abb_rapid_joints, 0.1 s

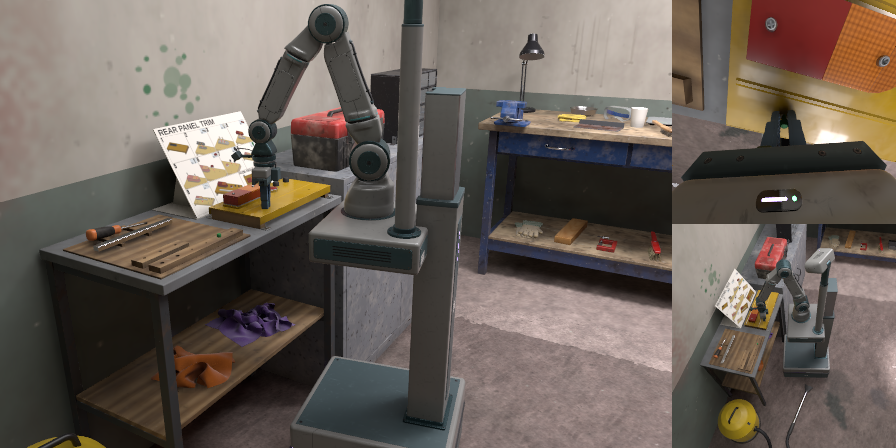R joints -12 12 -4 140 2 28 -1, 367 48 902, 0 0 -100, 15 -99 0, 11. Torso joints 505. Base. Camera -360 1606 1433, 29 -90 -33, -95 -31 0
MoveAbsJ [-12.3,12.4,-3.7,140.3,1.8,27.5,-1.2], vmax, fine, tool0;
g_MoveTo 10.6;
Set_torso [504.5];
Set_base [0.0,0.0,0.0];

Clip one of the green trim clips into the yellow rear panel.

MoveAbsJ [-12.3,11.8,-3.7,140.3,1.8,28.1,-1.3], vmax, fine, tool0;
g_MoveTo 0.0;
Set_torso [503.3];
